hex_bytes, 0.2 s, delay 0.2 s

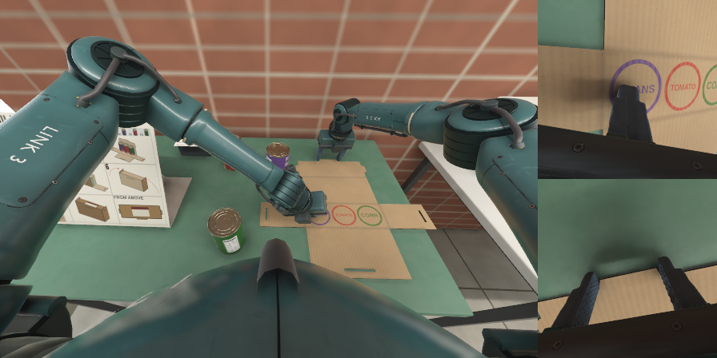R 228 469 533, 2 99 17, 100 -1 -3, 66. L 126 466 285, 44 86 26, 90 -40 -19, 0. Base. Head 2 48. Camera 1284, 0 74 67, 100 0 0

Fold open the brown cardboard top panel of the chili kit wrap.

7E98096638008008007E5800800800800800800FFF800800800800800
